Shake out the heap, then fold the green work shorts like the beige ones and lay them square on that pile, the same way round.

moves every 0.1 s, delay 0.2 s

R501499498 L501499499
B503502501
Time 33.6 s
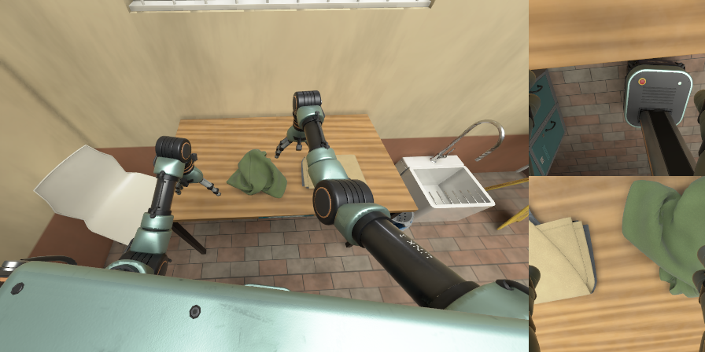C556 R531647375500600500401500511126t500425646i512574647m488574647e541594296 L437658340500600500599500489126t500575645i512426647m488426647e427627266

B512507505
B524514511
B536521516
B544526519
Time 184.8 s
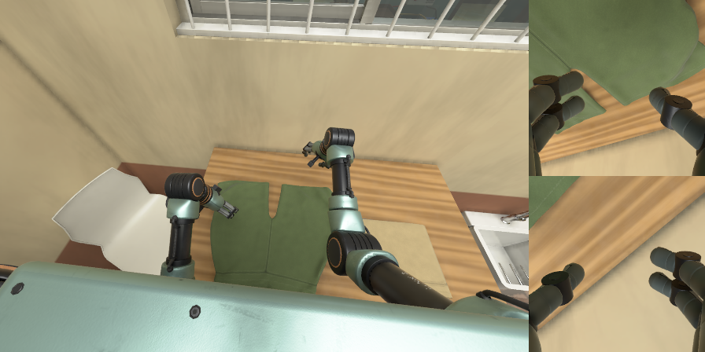C556 R553656378495590543428467561054t500464645i512535646m488535646e551618274 L465656325523594525428500569054t500536645i512465647m488465647e447631237

R500502499 L500501499
R500507499e501508501 L500507499e498508502
R500515499e500517501 L500515499e499517502
R500522499e501522500 L500522499e499522501
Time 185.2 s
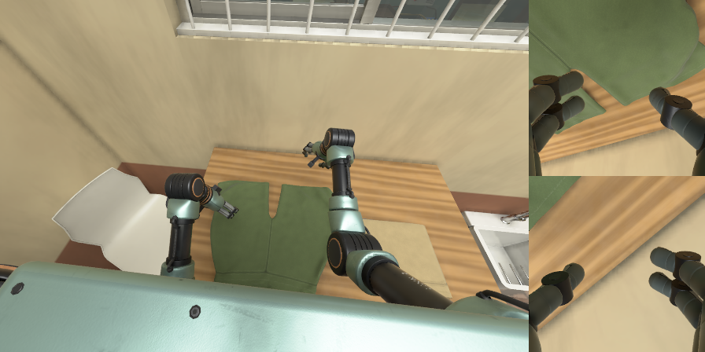C556 R553657378495590543428467561054t500464645i512535646m488535646e551617274 L465657325523594525428500569054t500536645i512465647m488465647e447631237

R500526499e501522500 L500525500e499521499
R500525499e501521500 L500525499e498521499
R500519499e500520501 L500520499e499521501
R500518499e500520501 L500520499e499521501
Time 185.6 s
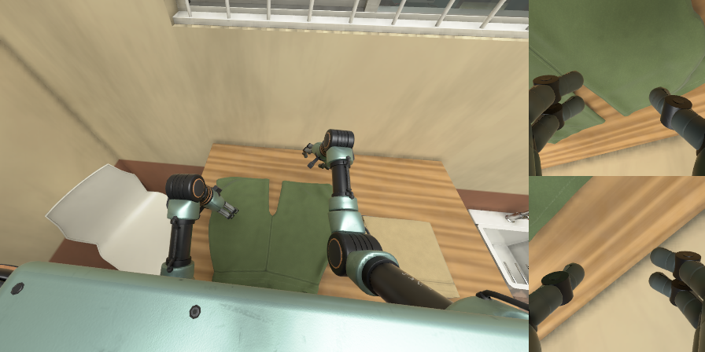C556 R553659378495590543428467561054t500464645i512535646m488535646e551617274 L465658326523594525428500569054t500536645i512465647m488465647e446630237

R500519499e500521501 L500520499e500521501
R500519499e500521501 L500519499e500521502
R500514499e500520501 L500513499e500521504
Re500512502 L500506499e500514504
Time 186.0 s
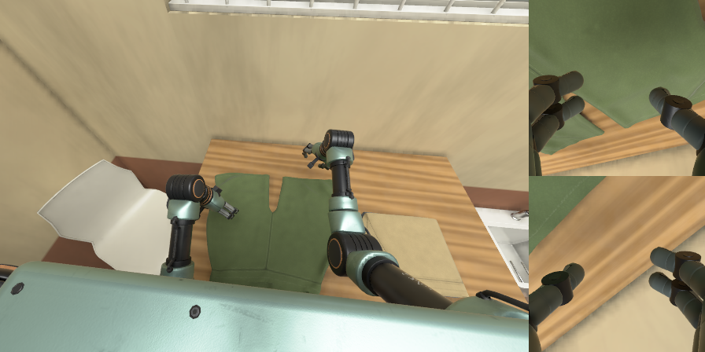C556 R553658378495590543428467561054t500464645i512535646m488535646e551617274 L465658326523594525428500569054t500536645i512465647m488465647e446630236

hold
hold
hold
hold
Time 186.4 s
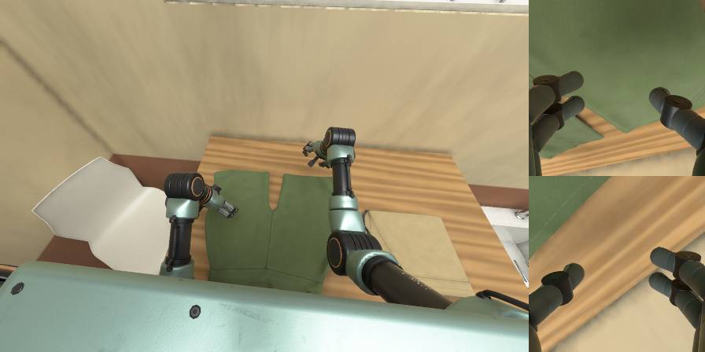C556 R553656378495590543428467561054t500464645i512535646m488535646e551618274 L465656326523594525428500569054t500536645i512465647m488465647e446631237

hold
B499497502
B497491506
B494483512
B491475517
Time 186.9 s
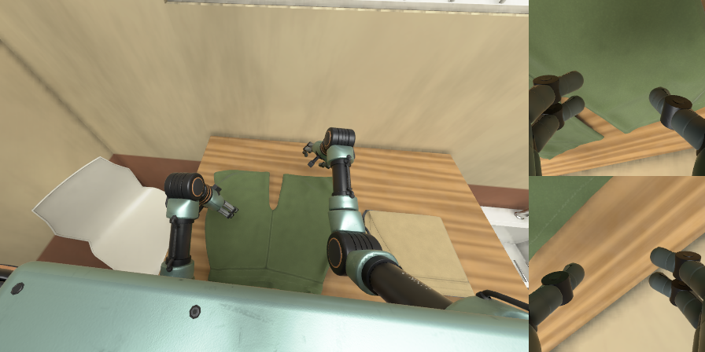C556 R553656378495590543428467561054t500464645i512535646m488535646e551618274 L465656325523594525428500569054t500536645i512465647m488465647e447631237

B488468521
B486462526
B484455530
B482450534
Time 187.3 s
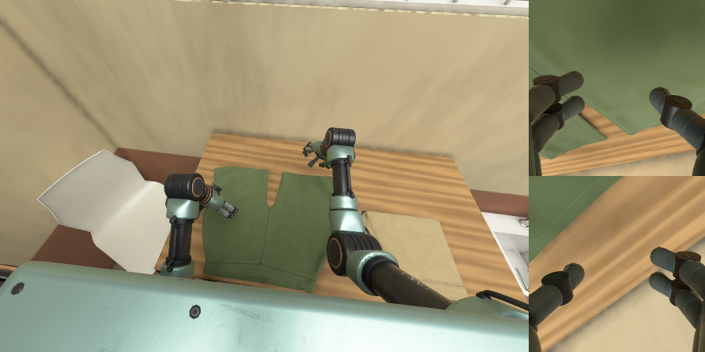C556 R553656378495590543428467561054t500464645i512535646m488535646e552618274 L465656325524594525428500569054t500536645i512465647m488465647e447631237

B480445538
B480442540
B479438542
B477434544
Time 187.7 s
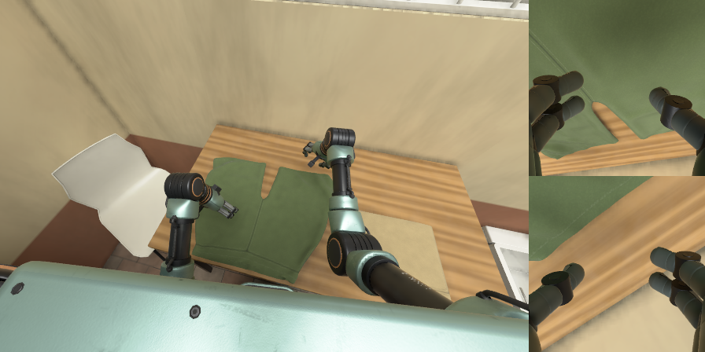C556 R553656378495590543428467561054t500464645i512535646m488535646e554618273 L465656325524594525428500569054t500536645i512465647m488465647e450631235

B476432546
B476431547
B477431547
B477431546
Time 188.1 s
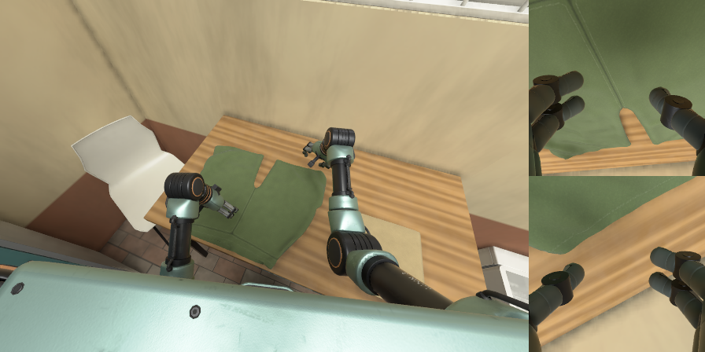C556 R553656378495590543428467561054t500464645i512535646m488535646e551618274 L465656326524594525428500569054t500536645i512465647m488465647e447631237

B477432546
B477435544
B479439542
B480443539
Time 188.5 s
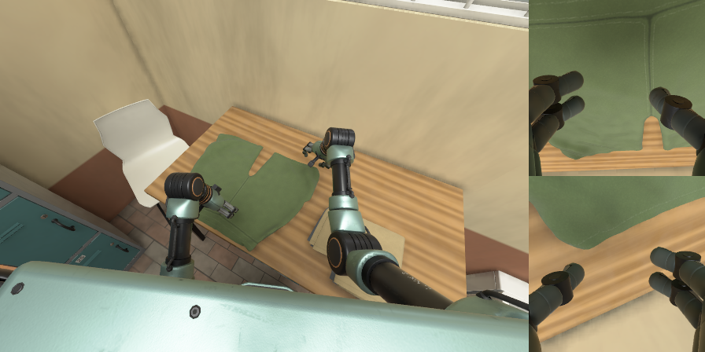C556 R553656378495590543428467561054t500464645i512535646m488535646e551618275 L465656326523594525428500569054t500536645i512465647m488465647e446631238

B482448535
B483452533
B485458529
B487464525
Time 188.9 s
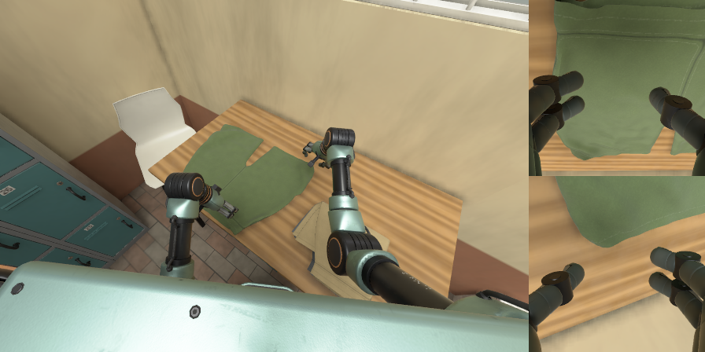C556 R553656378495590543428467561054t500464645i512535646m488535646e551618275 L465656326523594525428500569054t500536645i512465647m488465647e446631238

B489471519
B491478515
B494486510
B498493505
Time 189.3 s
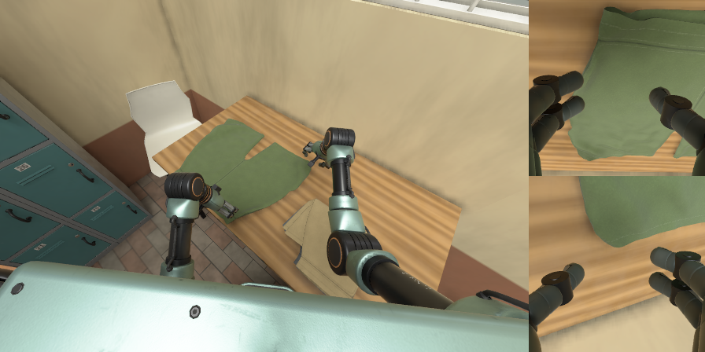C556 R552656378495590543428467561054t500464645i512535646m488535646e550618275 L465656326523594525428500569054t500536645i512465647m488465647e446631238

hold
hold
hold
hold
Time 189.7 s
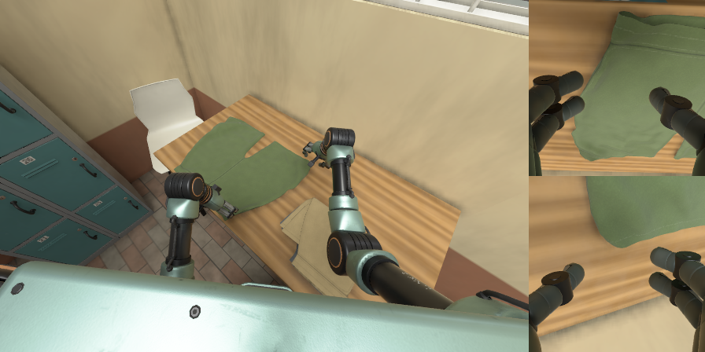C556 R553656378495590543428467561054t500464645i512535646m488535646e551618275 L465656326523594525428500569054t500536645i512465647m488465647e446631238

hold
hold
hold
hold
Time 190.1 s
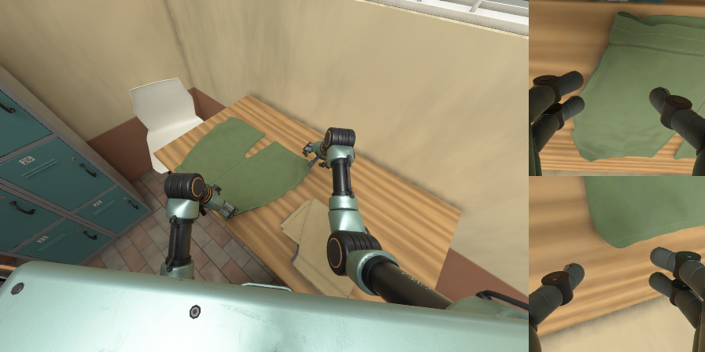C556 R553656378495590543428467561054t500464645i512535646m488535646e551618274 L465656326523594525428500569054t500536645i512465647m488465647e446631237

hold
R499504501499499499500 L499505500499500501500
R497510503499498498500 L499511502498500502500
R495517506498496497500 L498518505497499503500
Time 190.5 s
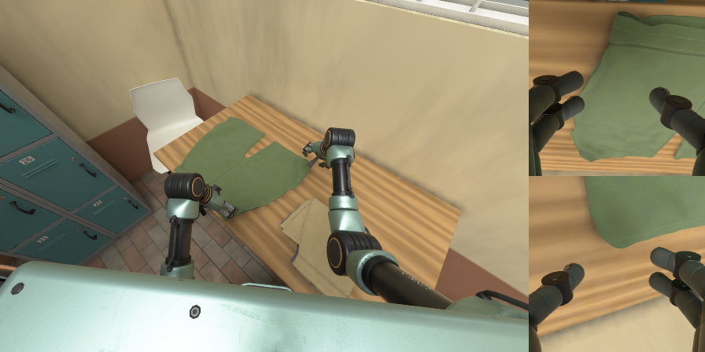C556 R553656378495590543428467561054t500464645i512535646m488535646e551618274 L465656325523594525428500569054t500536645i512465647m488465647e447631237

R495521508497495496500 L497523506496499504500
R495524509495494496500 L497526506495499505500
R495524509495493496500 L497525505494499505500
R496525507496494495500 L498526503495499504500
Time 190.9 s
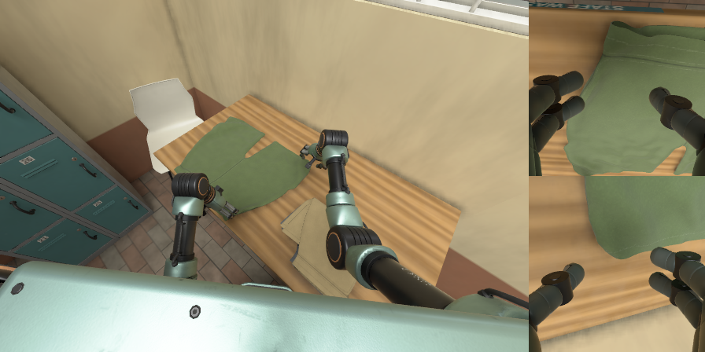C556 R551664381497592540423472558054t500464645i512535646m488535646e550615278 L464664328519596520427500568054t500536645i512465647m488465647e447631240

R497524505497497495500 L500525501498500503500
R498520503497499496500 L500521499
R499513501498500498500 L500514498
R500506499499501499500 L500507498
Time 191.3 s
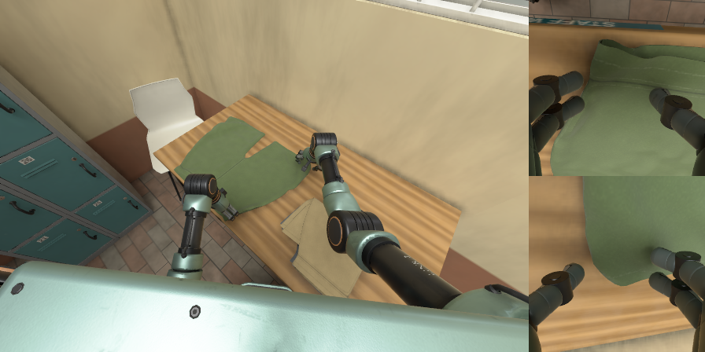C556 R549674384500594534418480554054t500464645i512535646m488535646e551609285 L463674329514598514426501568054t500536645i512465647m488465647e449631242

R500501499
R500498499500500500500 L500499499
hold
hold
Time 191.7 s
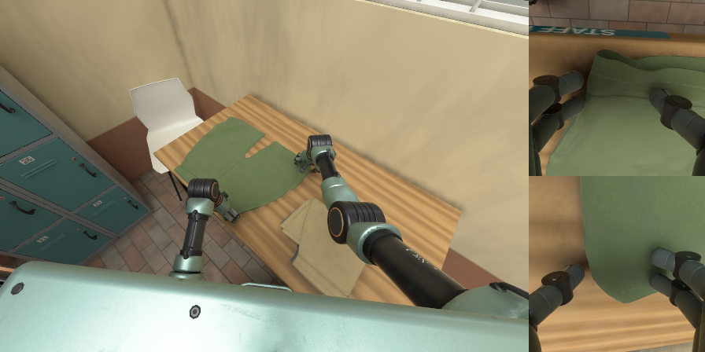C556 R549679385503595531418485554054t500464645i512535646m488535646e551605289 L463680329513598514427500568054t500536645i512465647m488465647e449631241

hold
hold
R500498498
hold
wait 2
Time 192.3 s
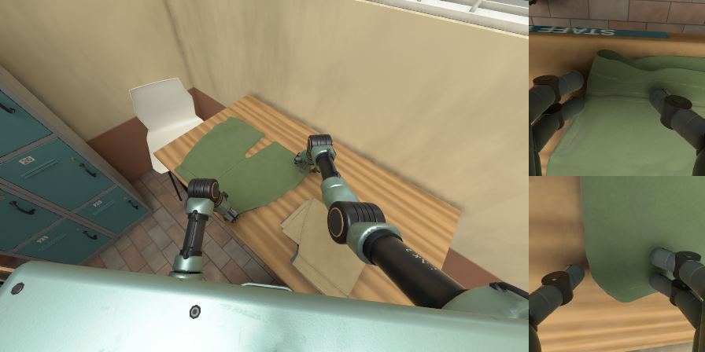C556 R549679384502595531417485554054t500464645i512535646m488535646e551606289 L463680329513598514427500568054t500536645i512465647m488465647e449631241

R500500499 L500500499
R500501499 L500501499
hold
L500500499
hold
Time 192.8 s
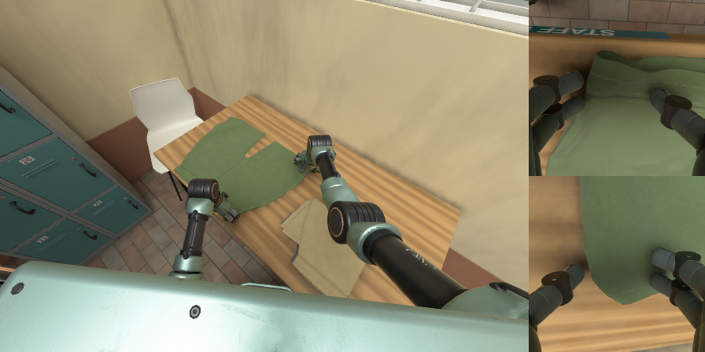C556 R549679384502595531417485554054t500464645i512535646m488535646e551606289 L463680329513598514427500568054t500536645i512465647m488465647e448631241

hold
R500501499 L500501499
R500502499 L500502499
hold
L500500499
hold
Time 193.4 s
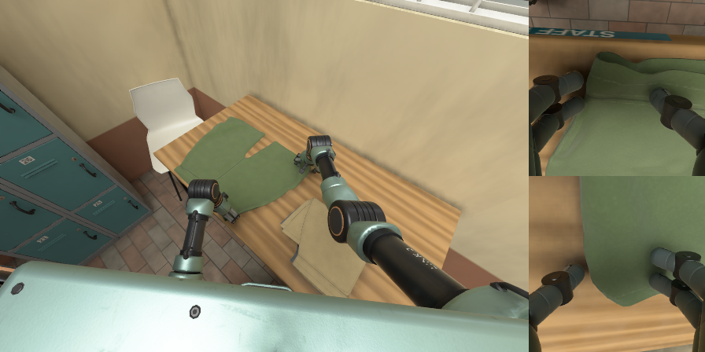C556 R549680385502595531417485554054t500464645i512535646m488535646e551605289 L463681329513598514427500568054t500536645i512465647m488465647e448631241

hold
R500501498 L500500499
R500502498 L500502499
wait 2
Rt500504500i500496500m500496500 Lt500496500i500504500m500504500
Ri500495500m500495500 L500500499t500495500m500505500
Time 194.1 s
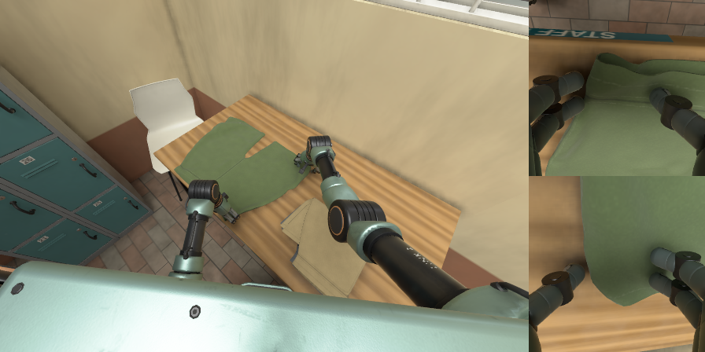C556 R549680385503595531417485554054t500464645i512535646m488535646e551605290 L463681329513598514427500568054t500536645i512465646m488465647e448631242

Rt500505500
Ri500495500m500495500 Lt500495500i500505500m500505500
Rt500504500i500495500m500496500 Lt500495500m500505500
Rt500504500m500495500 Lt500495500i500504500m500505500
Rt500504500i500495500m500496500 Lt500495500i500504500m500505500
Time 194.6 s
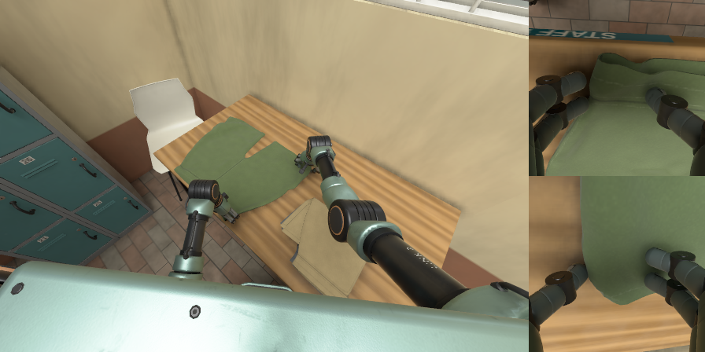C556 R549680385503595531417485554046t500468645i512531646m488531646e551605290 L463681329513598514427500568047t500532645i512467646m488469647e448631242

Rt500504500i500495500m500496500 Lt500495500i500504500m500505500
Rt500504500m500496500 Lt500495500i500504501m500505500
Rt500504500i500495500m500496500 Lt500495500i500504501m500505500
Rt500504500i500495500m500496500 Lt500494500i500504500m500505500
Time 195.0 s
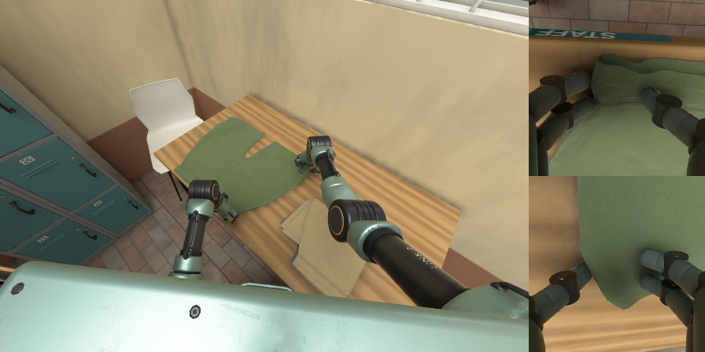C556 R549680385503595531417485554039t500471645i512526646m488526646e551605290 L463681329513598514427500568039t500528646i512470646m488474647e448631242

Rt500504500m500496500 Lt500494500i500505500m500505500
Rt500504500i500495500m500496500 Lt500494500i500506500m500506500
Rt500504500i500495500m500495500 Lt500494500m500506500
R500500499t500504500i500495500 Lt500493500i500505500m500506500
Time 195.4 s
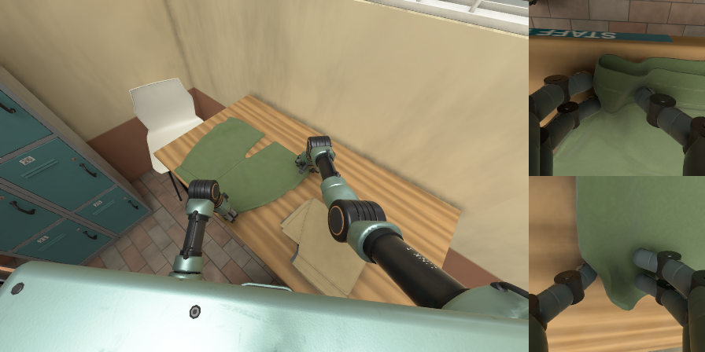C556 R549681385503595531417485554029t500475645i512521646m488522646e551605290 L463681329513598514427500568029t500523646i512473647m488479647e448631242

Rt500504500i500495500m500495500 Lt500493500i500506500m500506500
Rt500504500i500495500m500495500 Lt500493499i500506500m500506500
Rt500504500i500495500m500495500 Lt500492499i500506500m500507500
Rt500504501i500495500m500495500 L500501499t500492499i500506500m500507499
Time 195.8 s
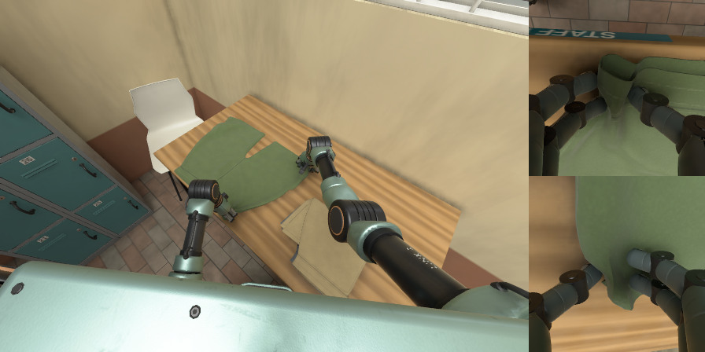C556 R549681385503595531417485554021t500479645i512516647m488518646e551605290 L463681329513598514427500568020t500518647i512477647m488484647e448631242

Rt500504501i500495500m500495500 Lt500493499i500506499m500507499
Rt500504500i500494500m500495500 Lt500493499i500506500m500507499
Rt500506500i500494500m500495500 Lt500493499i500506499m500507499
Rt500506500i500493499m500495500 Lt500498499i500505500m500507499
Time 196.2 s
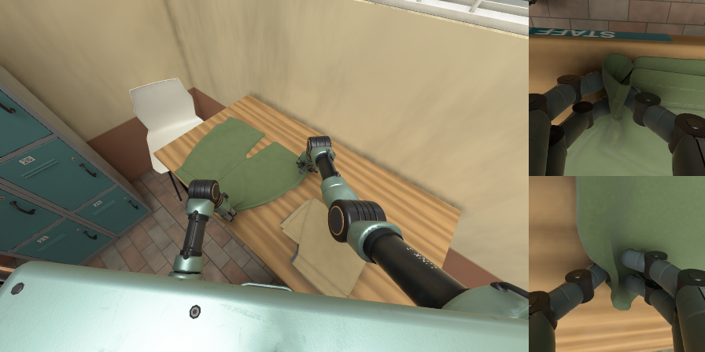C556 R549681385502595531417485554011t500484646i512511647m488512647e551605289 L463681329513598514427500568007t500511646i512482647m488491647e448631242

Rt500505500i500492499m500495500 Li500506500m500503499
Rt500506500i500492499m500494500
Rt500506499m500493499 Li500506499
Rt500505499i500498498m500493499 Li500507499
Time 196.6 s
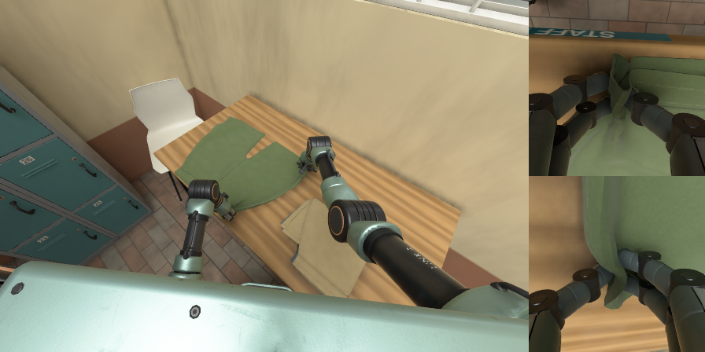C556 R549681385502595531417484554002t500489646i512507648m488508647e551605289 L463681329513598514427500568004t500511647i512487647m488492648e448631242

R501501499t500511495i500489495m500490496 Li500507499
Rt500520490i500482492m500484492
Rt500526485i500477489m500479488 Li500507499
Li500507499
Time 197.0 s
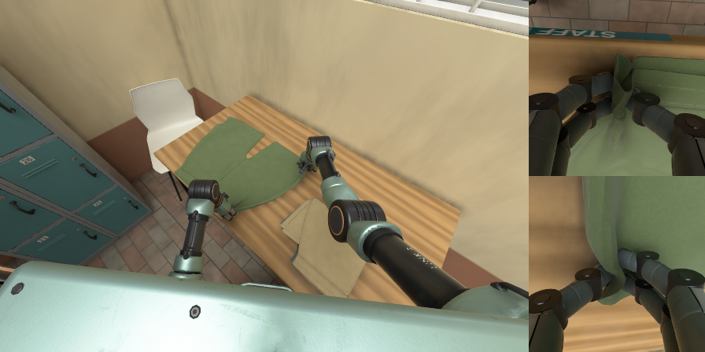C556 R549681385502595531417484554000t500490647i512506648m488506648e551605290 L463681329513598514427500568003t500511646i512490647m488492648e448631242

Li500507499
Li500508499
Lt500494497i500506497m500506497
R501496499502500501500 L499500500500500499500t500485493i500512494m500513494
R500489498504500503500 L499496500500500497500t500477488i500518490m500519491
R498478499507500505500 L498490500501500494500t500475486i500520489m500521489
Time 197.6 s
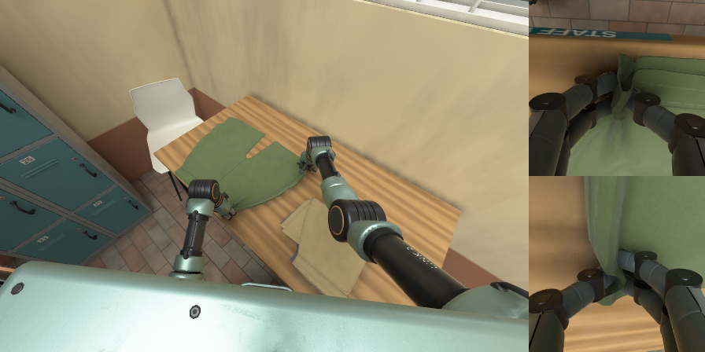C556 R549680385502595531417484554000t500492646i512505648m488504647e551605290 L463681329513598514427500568001t500511646i512493648m488493648e448631242

R496469500509500507500 L498485500501500493500t500477488i500518491m500519491
R495466501510500508500 L498484500501501492500t500484492i500514494m500514494
R494466502510500509500 L497484502501501492500t500489495i500510496m500510496
R493469503510500509500 L496484503501500492500
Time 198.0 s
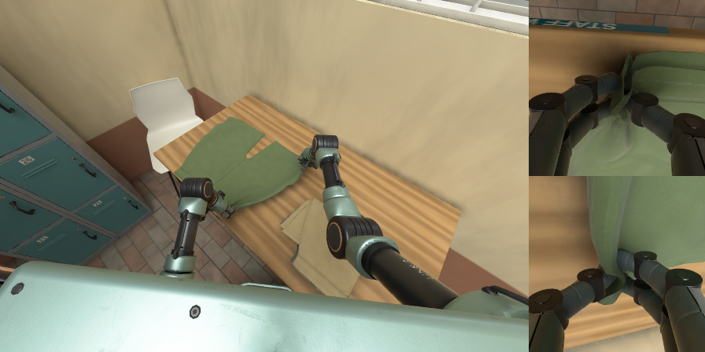C556 R547671385494591541419471552000t500492646i512505648m488504647e551612282 L463676329521597515427506568000t500509645i512494647m488495647e443631242

R493470504510500509500 L497485503500500491500
R492471505509499510500 L496486503499501491500
R490471506509499511500 L495485504499501490500
R488472508508499511500 L494486504499501490500
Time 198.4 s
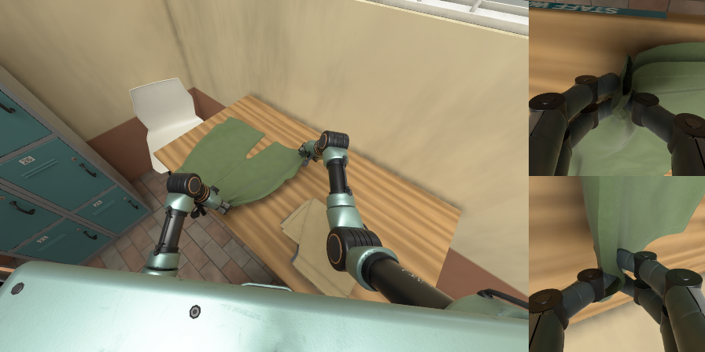C556 R544657387483582554424454546000t500492646i512505648m488504647e551616276 L462670331533593515429515568000t500510646i512494647m488494647e433631244

R487472509509499511500 L494486505500501490500
R486471511509499510500 L493486506500501491500
R485473511508499510500 L493487506499501491500
R487477509507499508500 L494489505499501493500
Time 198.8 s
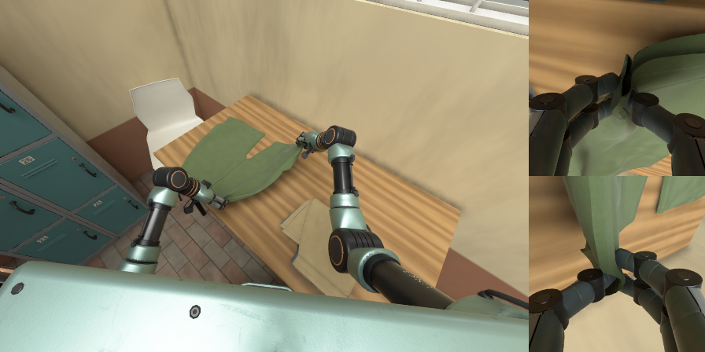C556 R539646391470571563432437538000t500492645i512505648m488504647e552617275 L459664333546588514432525569000t500510646i512494647m488494647e420628247

R491483506505499506500 L496492504500500495500
R495490503503499504500 L498495501500500497500
L500497499
R501498499
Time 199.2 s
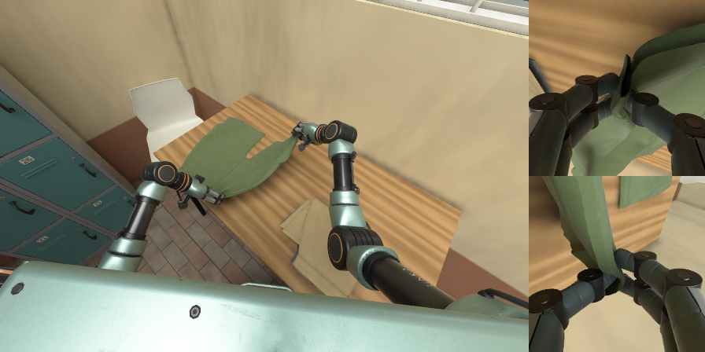C556 R534637395462563568438428532000t500492645i512505648m488504647e552616277 L457661335554583512435531570000t500510646i512494647m488495647e411625251

hold
hold
hold
hold
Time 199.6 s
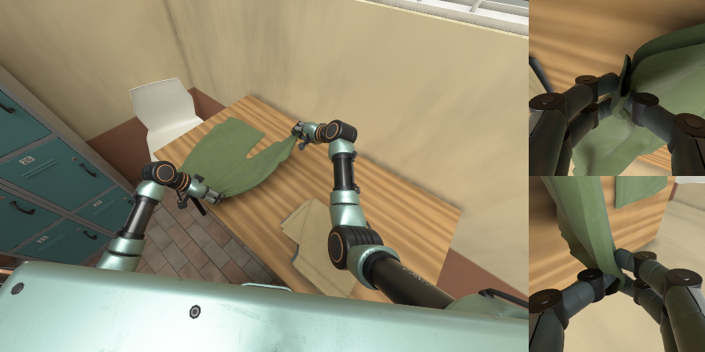C556 R533636395461562569439427531000t500492645i512505648m488504647e552616277 L457660335555583512436532570000t500510646i512494647m488495647e410625251

L501500498
hold
L501499499
hold
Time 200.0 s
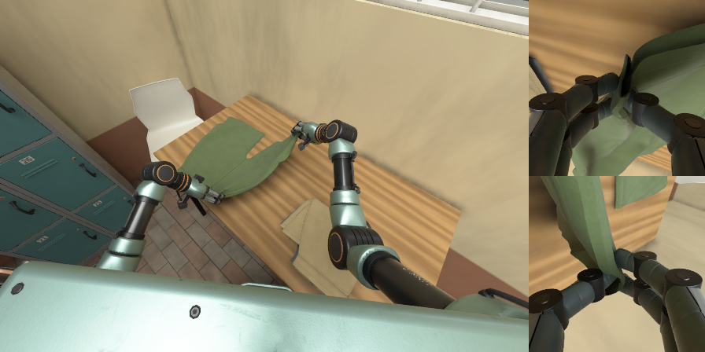C556 R533636395461562569439427531000t500492645i512505648m488504647e552616277 L457660335555583512436532570000t500510646i512494647m488495647e410625251

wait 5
B505504503
B516510508
B528518514
B538525520
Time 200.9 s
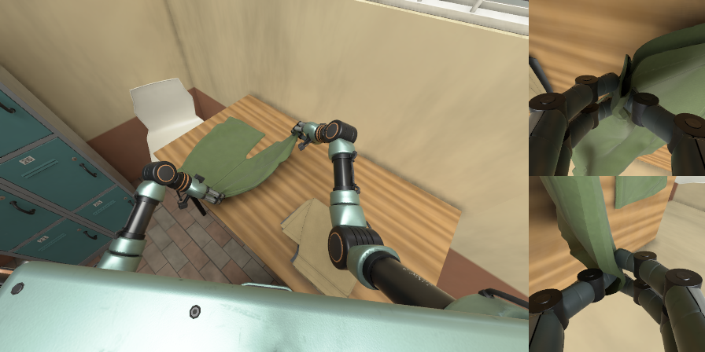C556 R533636395461562569439427531000t500492645i512505648m488504647e551616278 L457660335555583512436532570000t500510646i512494647m488495647e410625252

B546531524
B550534526
B552535527
B548532526
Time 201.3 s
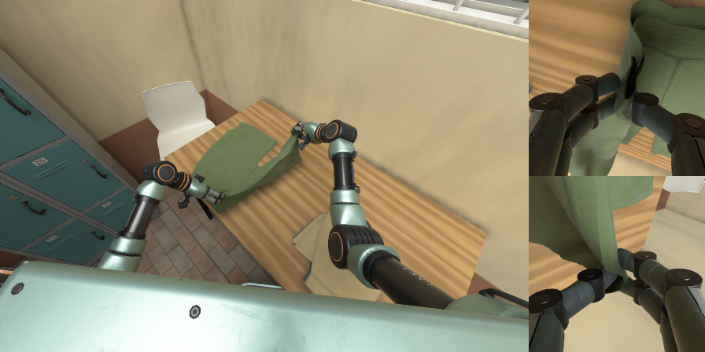C556 R533637396461561569439427531000t500492645i512505648m488504647e551616278 L457660336554583512436532570000t500510646i512494647m488495647e410625252

B545530524
B537525520
B528518514
B515510508
